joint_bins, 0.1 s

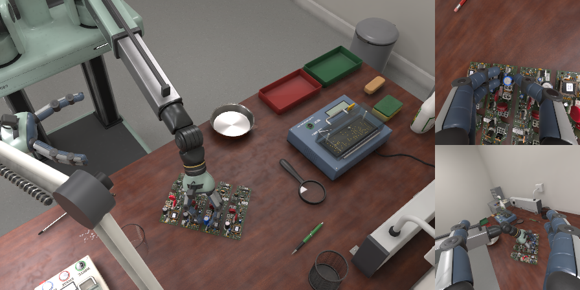R joints 21 96 101 85 -84 24, 644 -135 407, 45 89 -7, 85 -45 -29, 126, tips 0 -75 146, 12 74 147, -12 74 147. L joints -5 79 238 10 -47 40, 819 69 32, 52 -17 -84, -69 -67 -29, 23, tips 0 19 145, 12 -21 147, -12 -21 147. Torso joints 607. Camera 1271 -250 1071, -49 38 -79, 61 79 1

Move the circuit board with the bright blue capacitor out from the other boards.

128 128 128 128 128 128 255 128 128 128 128 128 128 128 128 128 128 128 128 128 128 128 53 128 129 128 128 128 128 128 128 128 128
